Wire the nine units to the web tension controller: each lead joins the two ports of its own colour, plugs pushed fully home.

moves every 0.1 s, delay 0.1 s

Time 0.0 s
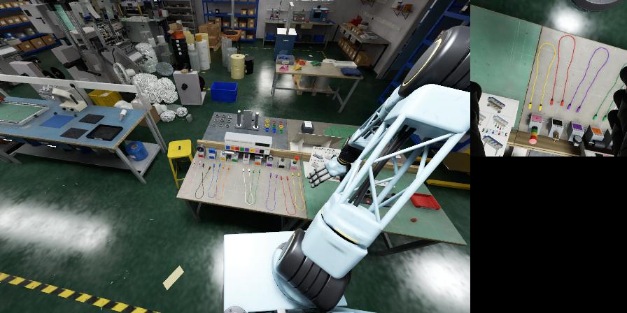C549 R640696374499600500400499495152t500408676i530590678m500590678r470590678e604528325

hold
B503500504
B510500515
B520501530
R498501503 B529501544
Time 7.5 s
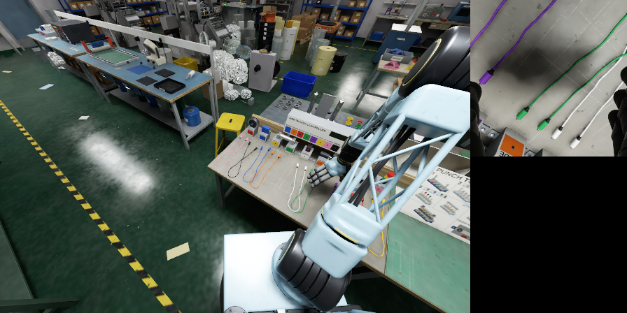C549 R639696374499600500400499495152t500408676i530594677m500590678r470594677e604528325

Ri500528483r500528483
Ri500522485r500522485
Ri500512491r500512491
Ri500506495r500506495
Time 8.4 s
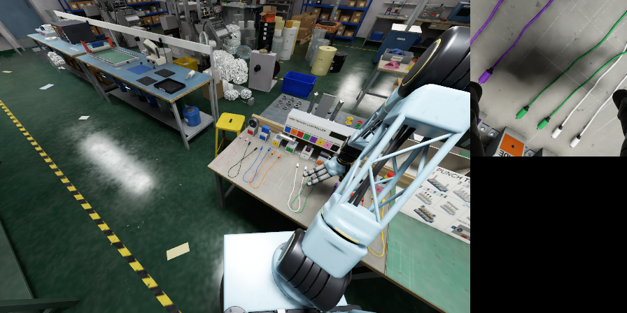C549 R639696375499600501400499496152t500410676i530621660m500588678r470621660e604528325

R486504523503507500500t500510500m500490500
R484505524504507500500t500510499m500490499
R483505525504507500500t500508499m500490499
R484504525504507501500t500507500m500490500
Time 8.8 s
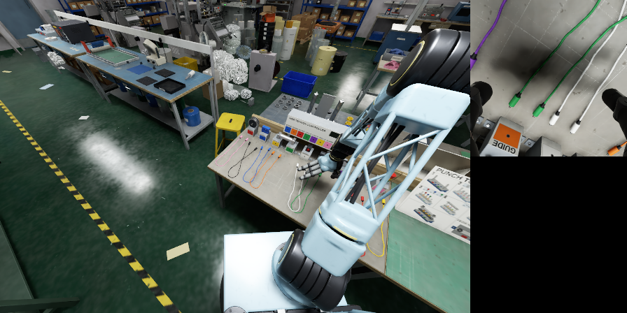C549 R633698385500600505400499506129t500422676i530621660m500574678r470621660e601530329

R484504525504507501500t500506500m500490500
R484505524504508500500t500507500m500489500
R484505525505508500500t500508500m500488500
R484504525505507500500t500508500m500488500
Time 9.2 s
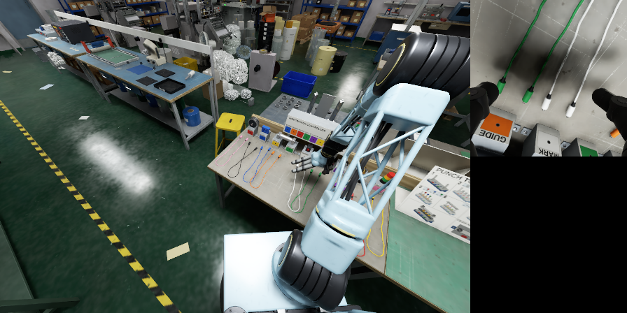C549 R625700397500599511402498519106t500431676i530621660m500560678r470621660e597532335

R485504525504506500500t500508499m500488500
R484505525504506500500t500508499m500489497
R484507525504506500500t500509500m500489492
R486509524504507501500t500509500m500489487
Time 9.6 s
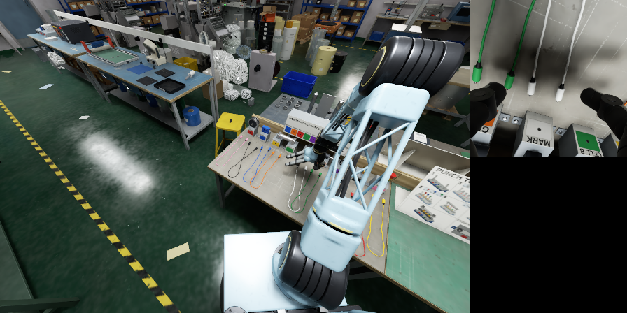C549 R619702406501599516404497527085t500438676i530621660m500547676r470621660e594534339

R489511524504508501500t500510500m500490485
R492513519504506500500t500510500m500490490
R496515514t500510496m500490495
R499511508501501500500t500511490m500489498
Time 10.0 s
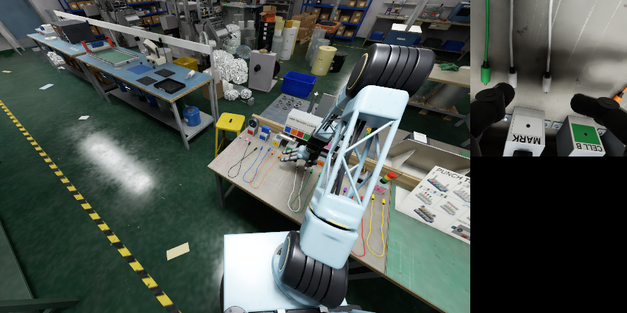C549 R615708416503598521407495536058t500450675i530621660m500532661r470621660e591540347

Rt500511486m500490500
Rt500510486m500489500
Rt500510490m500495500
Rt500508495m500495500
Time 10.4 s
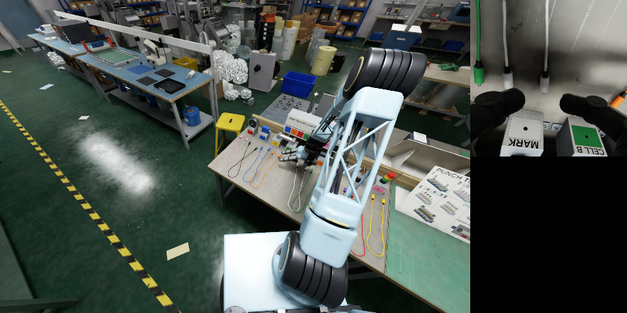C549 R615709417503598521407495537034t500463661i530621660m500521660r470621660e592541349

Rt500507499
R500500500t500505501m500498500
Rt500506501
Rt500506500
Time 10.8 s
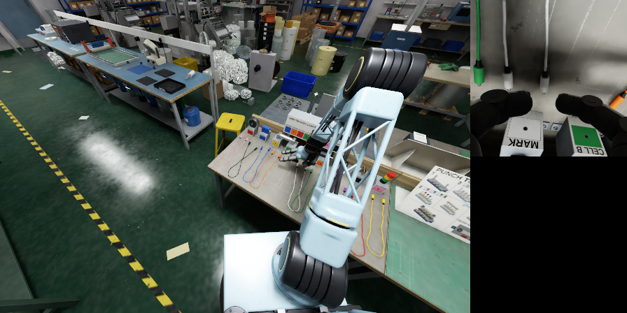C549 R615710417503598521407495537022t500472658i530621660m500518660r470621660e592541348

Rt500506500
Rt500505500
Rt500505500
R500501500t500501499i500503497m500497499r500503497
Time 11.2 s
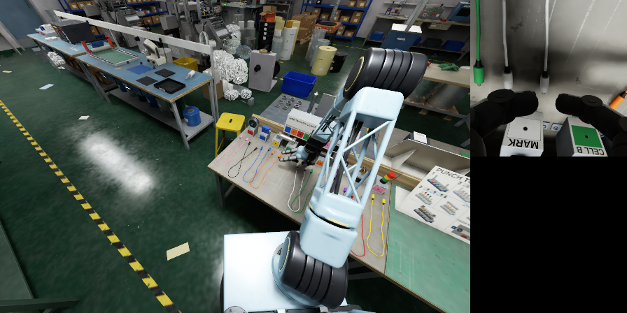C549 R615710417503598521407495536017t500477658i530621660m500518660r470621660e592541348

R500506500500501500500t500502500i500504496m500500499r500504496
R501512499500503500500i500505496m500501500r500505496
R501522498500505500500t500502500m500501500
R501529498500506500500
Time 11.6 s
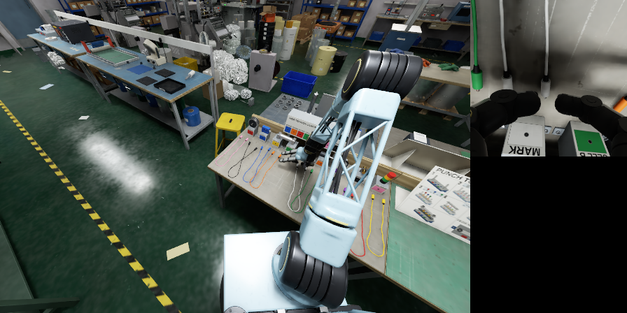C549 R615713417503598521408495539015t500479658i530623659m500517660r470623659e592543350

R501528499500504500500i500501499r500501499
R500522500
R500515500
R500510500
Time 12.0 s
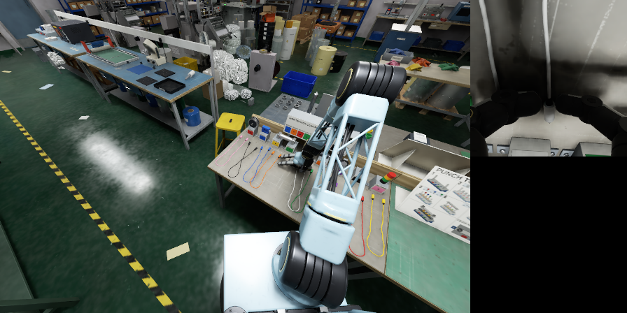C549 R615725416504598521410495543014t500480658i530625657m500517660r470625657e595551357

R500506500
Rt500499501
hold
hold
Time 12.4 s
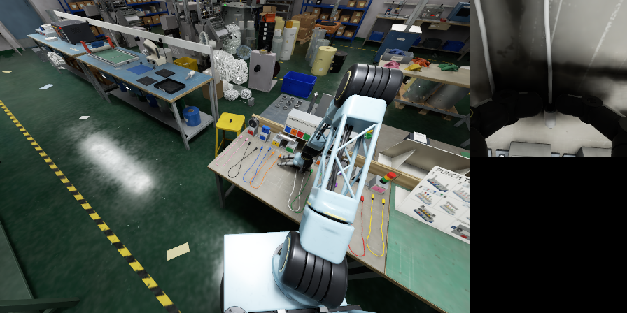C549 R616726417505598521410495543013t500481657i530625657m500517660r470625657e595552357

Rt500501501m500497500
Rt500503501m500496500
Rm500496500
Rt500503501m500496500
Rt500503502m500496501
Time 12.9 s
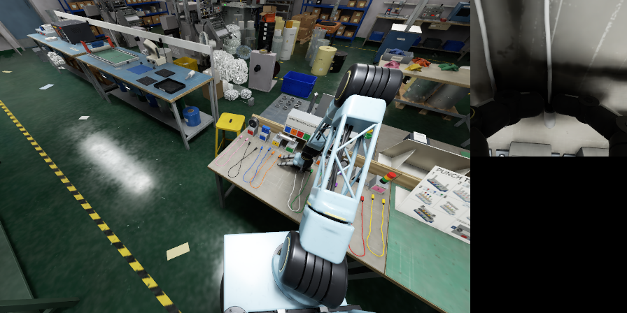C549 R616726417505598521410495543007t500484656i530625657m500514659r470625657e595552357

Rm500496501
Rt500503501m500496500
Rt500503501m500499500
Rt500501500i500499501m500497499r500499501
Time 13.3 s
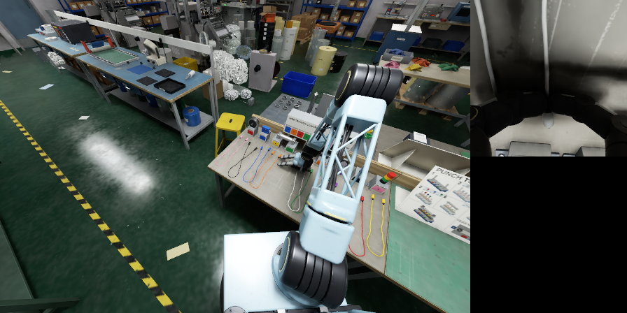C549 R616725417505598521410495543001t500486657i530625657m500510660r470625657e595552357

Rt500501499i500496504m500495497r500496504
R498500498t500501499i500494505r500494505
R496493495i500494505m500495498r500494505
R495484490501501500500i500496503r500496503
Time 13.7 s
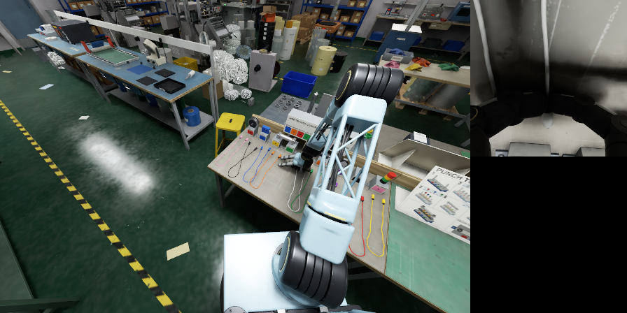C549 R615725416504598521410495543000t500486657i530620661m500509660r470619662e595552357

R494476486502503499500i500499501r500499500
R496474486502505499500i500499500r500500499
R502476493503507498500r500501500
R509486504503506498500i500498501r500501499
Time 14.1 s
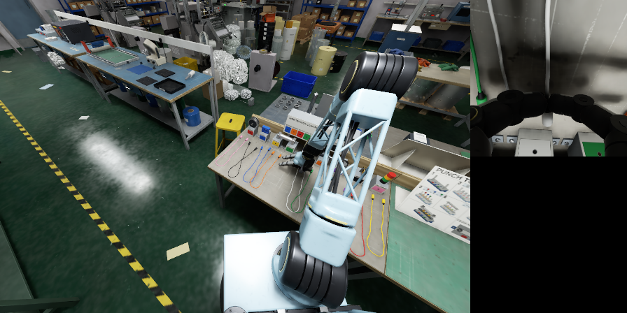C549 R614714411508597524413495549000t500486657i530614666m500509660r470611668e590542350

R515500518501503499500i500493505
R518510524i500492505r500498501
R515510521r500496503e504516513
R510505514r500495503e502510508
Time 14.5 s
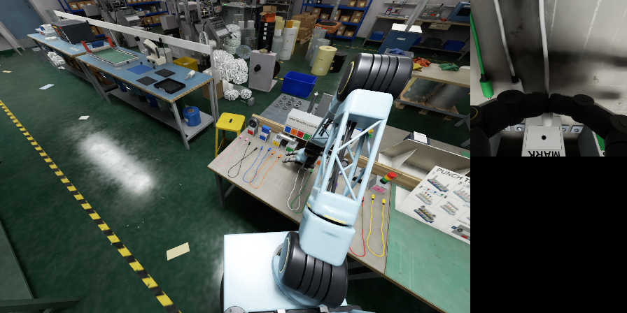C549 R620716418509597524415495552000t500486657i530607670m500509660r470611668e591545352

Ri500496502e501504503
Rr500498501
Rr500497501
hold
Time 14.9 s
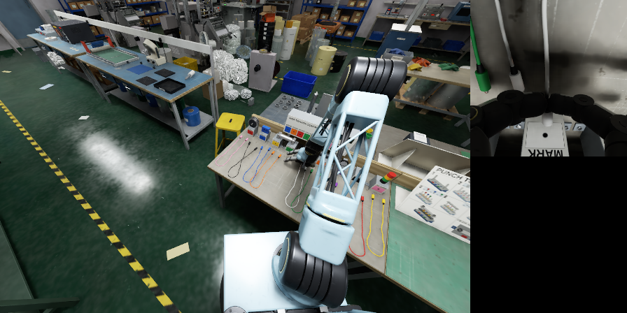C549 R621716421509597524414495552000t500486657i530603672m500509660r470607670e591547354

R502500502501500500500t500502499i500501500r500497501
R506500506502501499500i500502499r500500501
R507500508502501499500i500503498m500495498r500502499
R506500509
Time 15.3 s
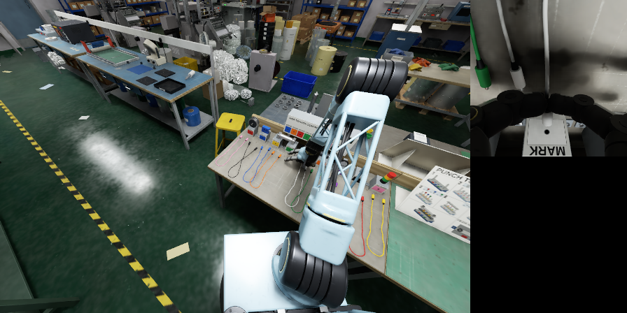C549 R623716422510596526415495552000t500486657i530604672m500509660r470605672e592547354

R505500507i500502499r500501499
R504500506t500503499r500502499
R503500505
R502499505i500501500
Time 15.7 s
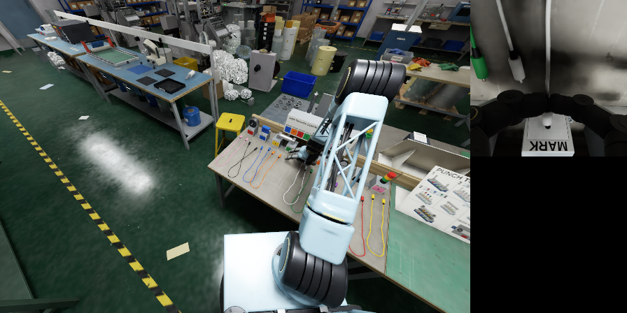C549 R625717425510596526415495552000t500486657i530606670m500509660r470607670e593549355

R500499505
R498499506
R499499506i500501499m500495497
R502498507t500504498m500494496r500499500
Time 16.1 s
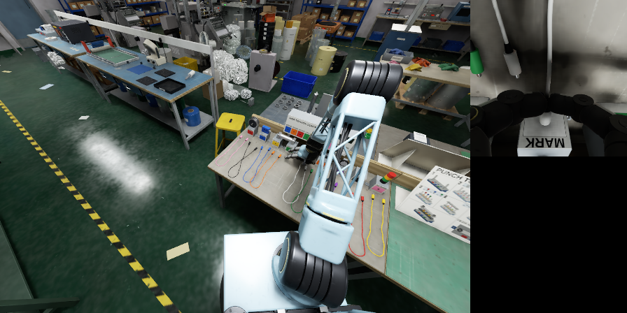C549 R625716427510596526415495552000t500486657i530608670m500509660r470607670e592549356

R504498508i500500499m500493496r500498501
R505498509t500505498i500498501m500492496
R505498508
Rt500506497m500491496
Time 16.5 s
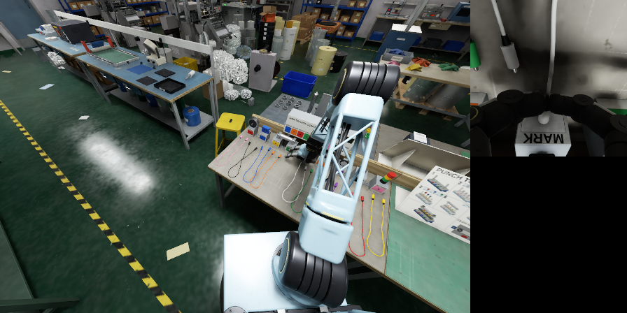C549 R626716429510596526415495552000t500485658i530607670m500509660r470605671e592550357

Rt500507496i500499501m500490495
Ri500499501m500489494
Rt500508496i500498501r500499501
Rt500507496i500499500m500490494r500500499
R501499503t500503498i500508495m500497497r500508495
R501499502t500497499i500516489m500505499r500516489
R500499501t500495499i500516489m500509500r500515489
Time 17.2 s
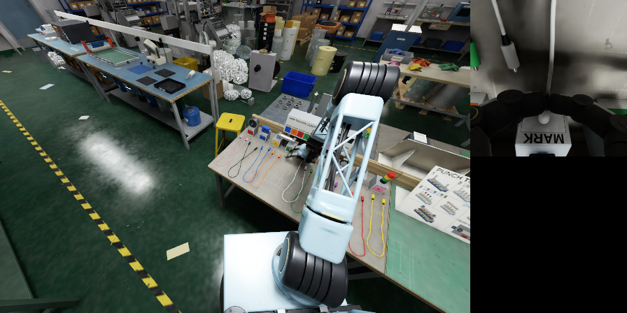C549 R626716429510596526415495552000t500485658i530609669m500509660r470609669e592550357

R499499500t500494500i500513490m500509501r500512490
Rr500507494
R499497498t500496501m500502501
R498491495t500499500
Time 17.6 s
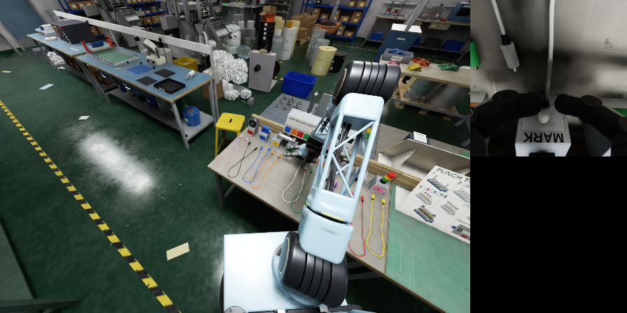C549 R625716429510596527415495552014t500481658i530624658m500517660r470623658e592550357

R494486489500499500500
R490483481t500501500
R487483472498498501500
R487482464497498501500
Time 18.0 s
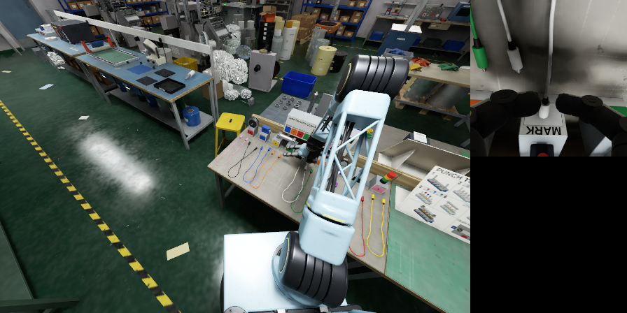C549 R622710423510596527414495551015t500480658i530624658m500518660r470625657e590542350

R496484462497497502500e501478476
R513488465497497502500e514485476
R528495472497497502500
R536504481497498502500
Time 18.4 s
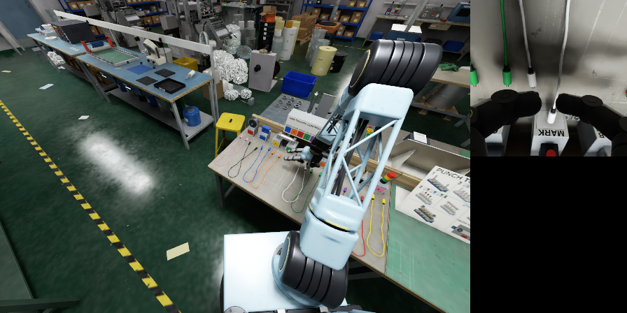C549 R624704408507597523412495548014t500480658i530624658m500518660r470625657e595535340

R533510491497498501500
R521514498
R510513501
hold
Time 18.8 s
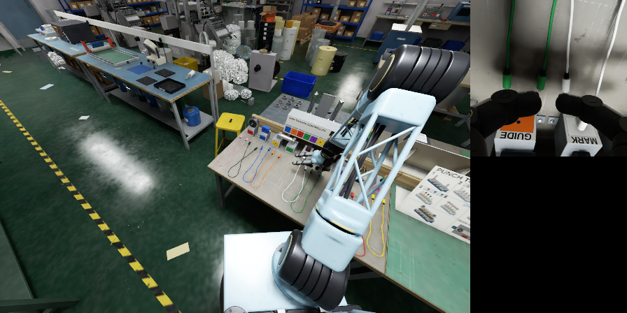C549 R634707405505598521411495546014t500480658i530624658m500518660r470625657e602539340

hold
hold
hold
R500507500
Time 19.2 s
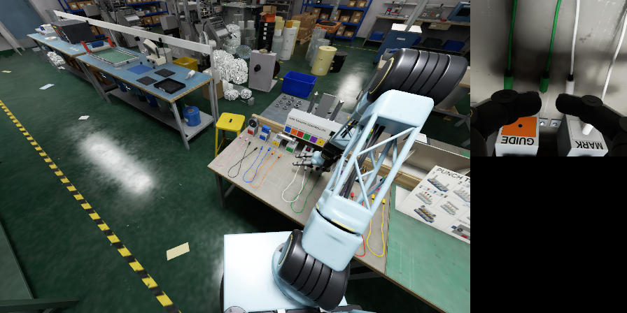C549 R635709405505598521411495546014t500480658i530624658m500518660r470625657e603540341

R500514500
R499523500
R499528500
R499527499
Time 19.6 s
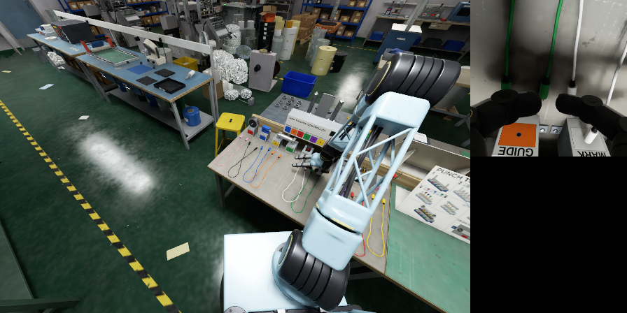C549 R635714405505598520411495546014t500480658i530624658m500518660r470625657e606544344

R500522500
R500515500
R500510500
R499505499
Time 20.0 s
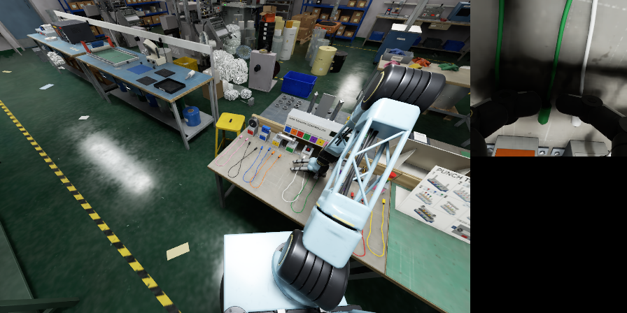C549 R635725405505598521411495546014t500480658i530624658m500518660r470625657e610551348

R499502499
hold
hold
Rm500499500
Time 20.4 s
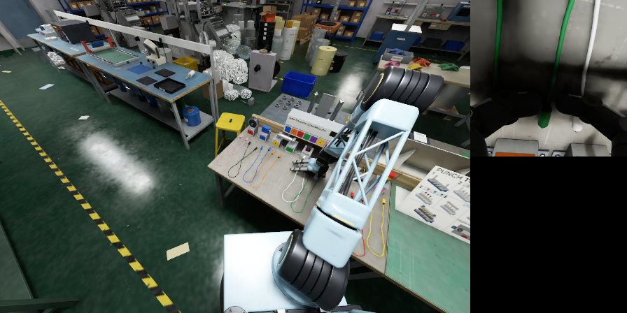C549 R635725405505598521411495546014t500481657i530624658m500518660r470625657e610551348

Rt500503501m500496500
Rt500504501m500495500
Rm500495500
Rt500504501m500495500
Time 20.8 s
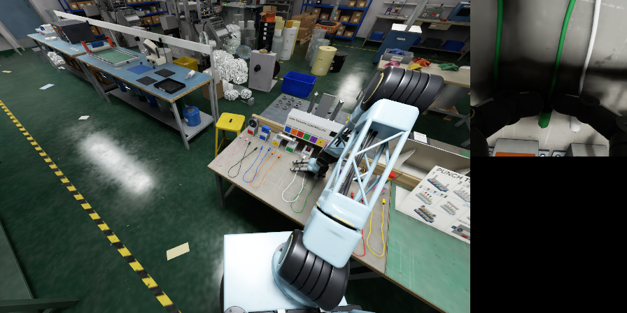C549 R635725405506598521411495546008t500483657i530624658m500514660r470625657e610551348

Rm500495500
Rt500503501m500495500
Rt500503501m500495500
Rt500499500m500498499
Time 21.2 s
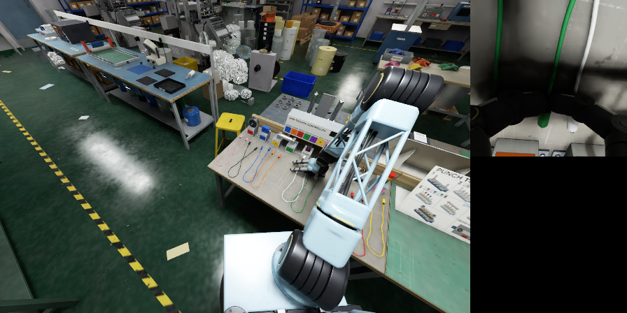C549 R635725405506598521411495546000t500486658i530624658m500510661r470625657e610551348

Rt500502499i500499500m500494497r500497503
Rt500503498i500497503r500494505
R498496497i500496503r500493506
R496489493i500497502r500492506
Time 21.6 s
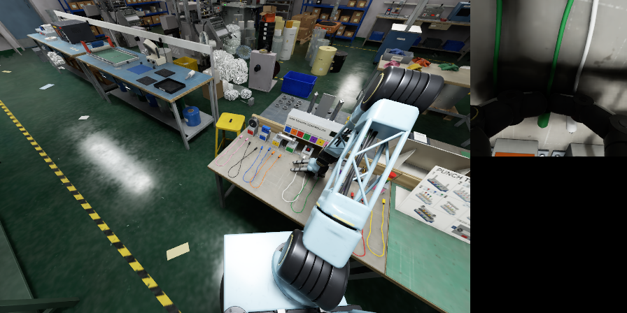C549 R635725405505598521411495546000t500486657i530621661m500509660r470621660e610551348

R491478490i500497502r500492506
R486470490501500500500i500493505r500492506
R477465492501501500500i500492506r500492505
R470463496501502500500i500492505r500493505
